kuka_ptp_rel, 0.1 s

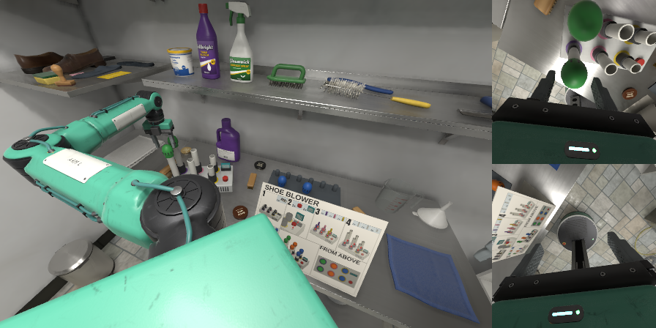R joints 111 25 -92 105 -70 92 -100, 500 -38 458, 0 0 -100, 0 -100 0, 110. L joints 92 134 -91 85 88 -90 18, 34 850 301, 0 1 -100, 92 -39 0, 62. Torso joints 857. Base. Head 65 40. Camera 89 80 757, 32 69 -65, 91 -42 0

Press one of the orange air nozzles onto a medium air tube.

L: PTP_REL {A1 -0.57, A2 0.01, A3 1.86, A4 1.83, A5 0.03, A6 -1.35, A7 3.38}
L: GRIP(71.2)
